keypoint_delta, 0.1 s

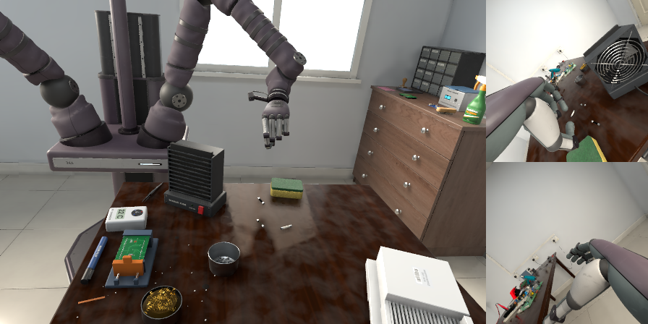R -647 308 482, 86 13 -49, -48 -10 -87, 114, tips 15 -24 137, 21 109 141, 4 109 141, -13 110 136, -28 111 118. L 97 348 829, 3 94 -35, 23 33 92, 11, tips 16 -23 121, 16 -61 122, 7 -35 80, -8 -32 70, -22 -32 63. Camera 486, 3 42 90, 100 -6 0

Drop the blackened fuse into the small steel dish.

R500500500500500500500500500 L503518484500503516493511526t500500500i499501501m500500500r500500500l500500500
